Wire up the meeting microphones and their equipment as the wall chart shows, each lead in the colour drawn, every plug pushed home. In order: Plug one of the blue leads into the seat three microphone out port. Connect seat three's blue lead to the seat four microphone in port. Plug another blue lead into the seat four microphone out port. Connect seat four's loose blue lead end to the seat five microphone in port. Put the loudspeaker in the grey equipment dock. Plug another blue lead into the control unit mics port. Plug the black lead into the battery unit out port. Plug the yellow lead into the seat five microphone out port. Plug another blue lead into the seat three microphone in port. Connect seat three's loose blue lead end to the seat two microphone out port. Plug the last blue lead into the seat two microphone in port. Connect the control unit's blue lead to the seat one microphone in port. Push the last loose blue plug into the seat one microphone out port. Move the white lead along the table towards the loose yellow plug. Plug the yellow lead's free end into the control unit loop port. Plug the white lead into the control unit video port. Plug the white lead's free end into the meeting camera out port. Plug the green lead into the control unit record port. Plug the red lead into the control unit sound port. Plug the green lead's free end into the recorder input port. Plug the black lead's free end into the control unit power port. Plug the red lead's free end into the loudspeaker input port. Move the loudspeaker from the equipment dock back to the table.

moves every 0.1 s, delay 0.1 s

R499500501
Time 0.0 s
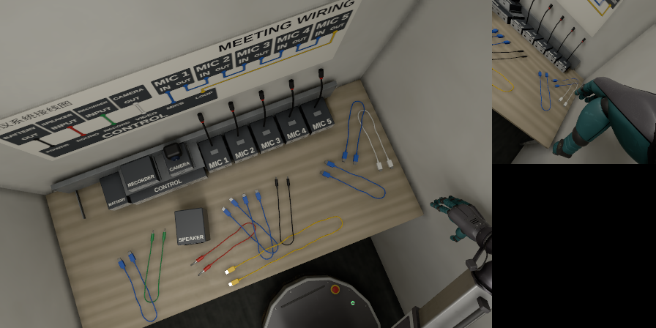C579 R649770258500600500457500590093t515490622i521603619m504605623r487605619l472601598e654735217

Rm500499500
Ri498500500m500485501r500493502l500498501
Ri496500500m500461494r500464501l501481507
Ri495500500m501442477r501442485l504457503
Rm502448466r503438464l509439482
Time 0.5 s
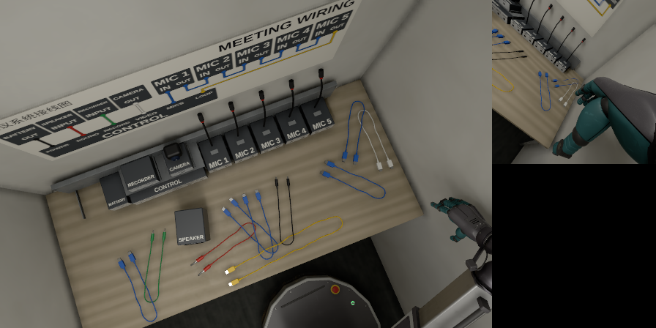C579 R649770257500600500457500590081t515490622i518603619m504568618r487572621l473583605e654735217

Rm502469470r504460461l509450468
Ri499500500m501488483r503483471l507473470
Rm501496493r501495487l503492483
Rr500498494
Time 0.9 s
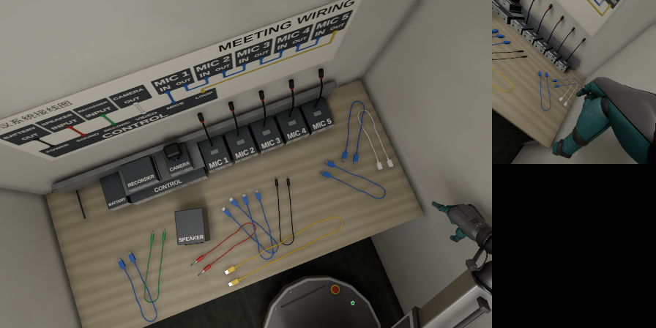C579 R649770258500600500457500590065t515490622i516603619m506537588r491532581l481533574e654735217

R494505505t500504500i500497501r500499497l501499497
R486511511t500508500i500494502
R477518517499503501500t500510500i499491503l501500499
R471523521499508502500t500511500i499490503
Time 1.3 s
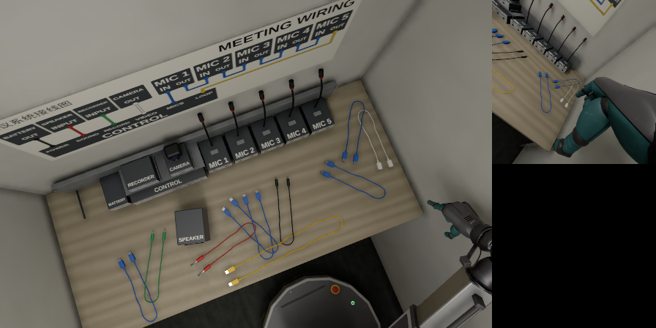C579 R646773260499600500458500591057t515495622i516599620m506536587r491531578l481532571e652737219

R466527524498511504500t500511500i499489502
R464529526498513505500t500511500i500489502
R463529526499514505500t500510500i500489501
R463530526499515505500t500508500i500490501
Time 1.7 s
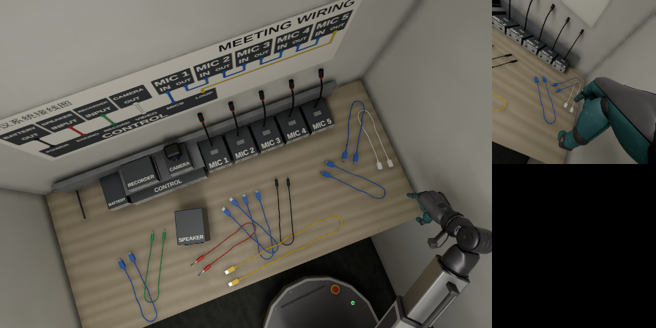C579 R629786271493600497475501597035t515510622i515584623m506536587r491531578l481532571e636750227

R464530526499515506500t500506500i500494500
R464530527499514506500t500504500i500496500
R464529526500514506500t500505500i500499500
R464529526500514505500t500506500i500497500
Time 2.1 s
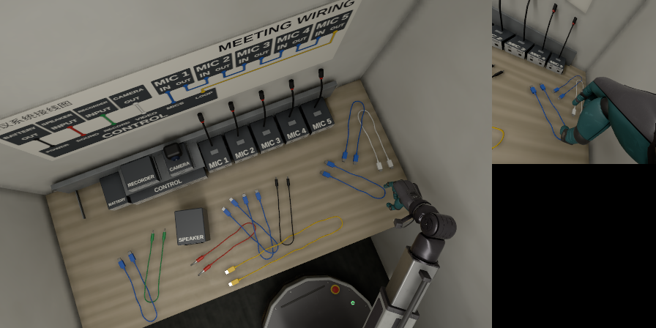C579 R614799281484599497496502600025t515517622i515578623m506536587r491531578l481532571e622761233

R464532526500515505500t500500499i500494500m500500499r500500499
R465533525501515506500t501512497i502481498m500499497r500499496l501500497
R467536523501515506500t500498500i500501500m500501500r500500499l501500500
R471539520501514506500t500500501i500503500
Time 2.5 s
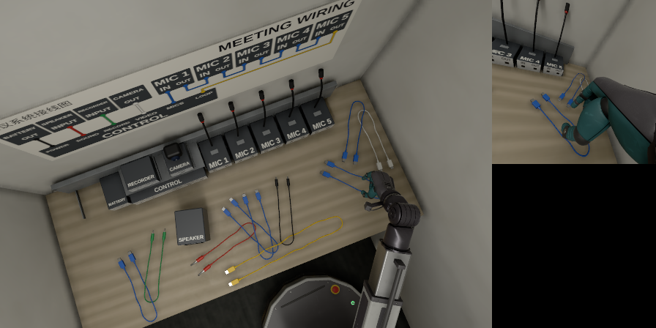C579 R599812291476597502517503599012t516524621i516566622m507536585r491531576l482532569e608773239

R475540518502513505500t500497501r500501502
R478538516502513505500m500500501r500500501
R481534513501511504500t500501500
R484529511501509503500
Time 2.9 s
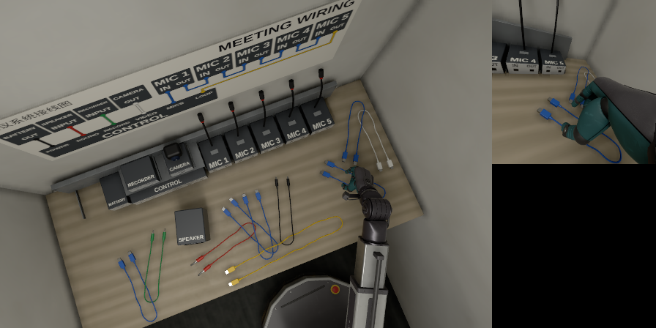C579 R589828298470595508534503594019t515521622i516574623m507537587r491531578l482532570e598788243

R488522509501507502500
R491516506501505502500
R495510504501503502500
hold
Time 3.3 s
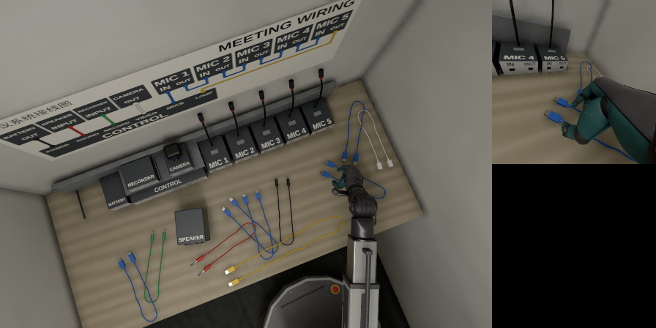C579 R585835301468594511541503591019t515521622i516574623m507537587r491531578l482532570e594793244

hold
R498500501
R492503504500501499500
R484506507
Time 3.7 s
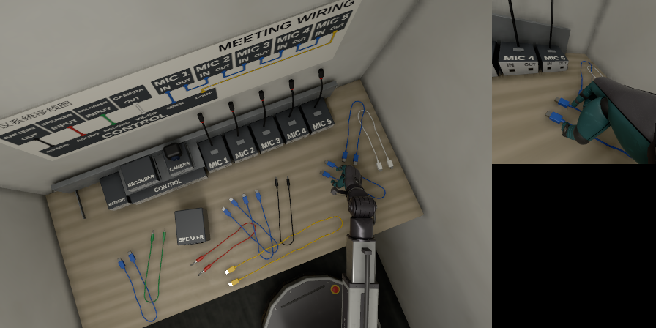C579 R585836301467594512541503591019t515521622i516574623m507537587r491531578l482532570e594794244

R477508510
R475508511499501500500
R477507510
R482506508500501500500
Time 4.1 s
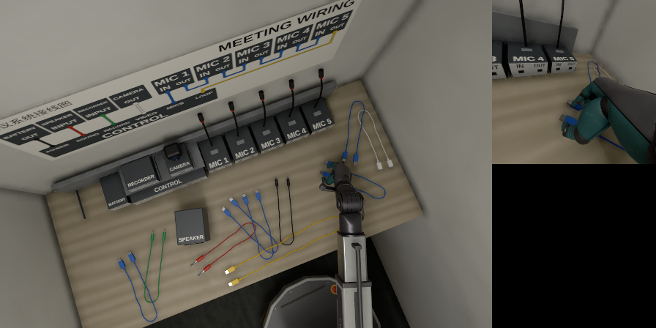C579 R575839305468594512543503590019t515521622i516574623m507537587r491531578l482532570e586796247

R490504505
hold
hold
R500500500
hold
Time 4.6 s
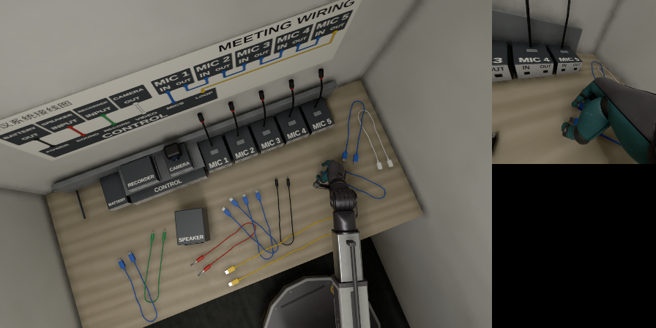C579 R572840306468594512543503590019t515521622i516574623m507537587r491531578l482532570e582798249

R499502501
R499505501
R499506500
R500506500
R500506500
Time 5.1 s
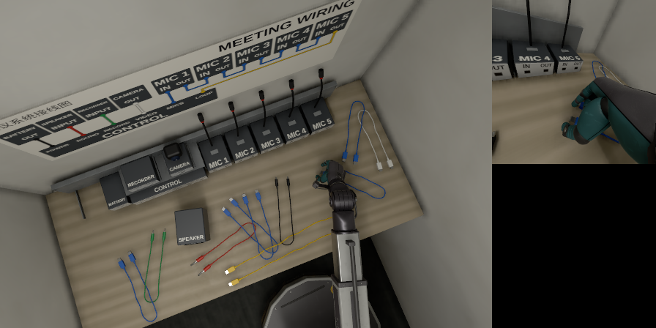C579 R572842306468594512543503590019t515521622i516574623m507537587r491531578l482532570e582800249

R500506501
R500504501
R500503501
R500503500
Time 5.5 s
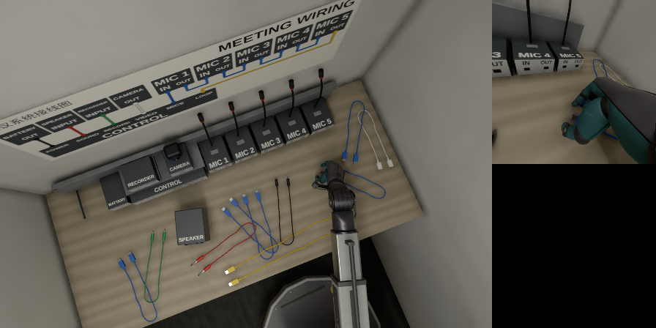C579 R572844306468594512543503590019t515521622i516574623m507537587r491531578l482532570e582801249

R500503500
R500503500
R500503501
R500503501
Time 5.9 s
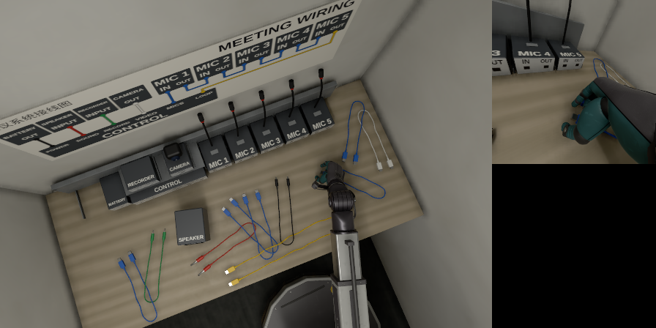C579 R572845306468594512543503590019t515521622i516574623m507537587r491531578l482532570e582802249

R500503501
R500503500
R500503500
R500503500
